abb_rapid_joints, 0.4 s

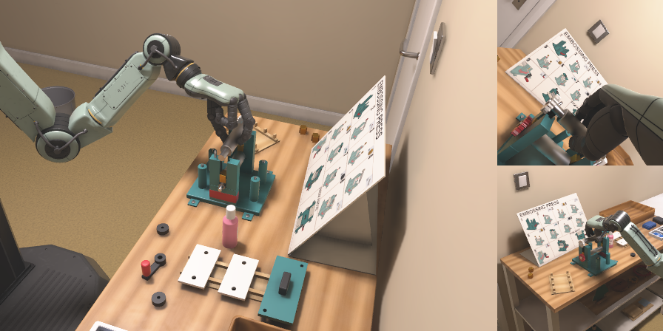R joints -31 20 116 -36 -87 13, 654 194 157, 33 -24 -91, 94 1 34, 22, tips 20 35 149, 30 76 150, 7 77 150, -14 51 67. Torso joints 564. Camera 938 -666 774, -22 76 -61, 95 31 5
MoveAbsJ [-31.0,20.5,115.5,-36.0,-86.9,12.9], vmax, fine, tool0;
g_MoveTo 22.4;
Set_thumb [19.8,34.8,148.6];
Set_index [30.3,75.9,149.8];
Set_middle [7.2,76.8,149.6];
Set_ring [-13.6,51.3,67.1];
Set_torso [563.6];

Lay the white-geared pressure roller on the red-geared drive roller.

MoveAbsJ [-30.8,19.7,115.6,-35.1,-85.9,13.5], vmax, fine, tool0;
g_MoveTo 7.6;
Set_thumb [20.8,71.8,133.6];
Set_index [28.0,58.7,144.0];
Set_middle [7.1,59.5,141.9];
Set_ring [-13.6,51.3,67.0];
